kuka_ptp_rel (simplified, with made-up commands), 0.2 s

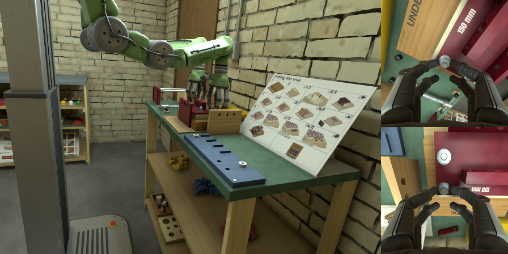R joints -13 14 49 43 129 135 51, 579 -82 948, 0 0 -100, -3 100 0, 23, tips 18 -20 147, 18 20 147, -18 18 146, -18 -19 146. L joints -13 0 79 18 41 -121 82, 552 93 948, 0 0 -100, -88 -48 0, 22, tips 18 19 146, 18 -19 146, -18 -19 147, -18 19 147. Torso joints 772. Base. Camera 92 -975 1153, 37 88 -29, 93 -36 8

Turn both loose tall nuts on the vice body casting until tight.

R: PTP_REL {A1 -0.02, A2 -0.11, A3 0.09, A4 0.08, A5 -0.06, A6 0.07, A7 -0.03}
R: GRIP(23.2)
L: PTP_REL {A1 0.00, A2 -0.22, A3 0.15, A4 0.11, A5 0.02, A6 -0.04, A7 0.02}
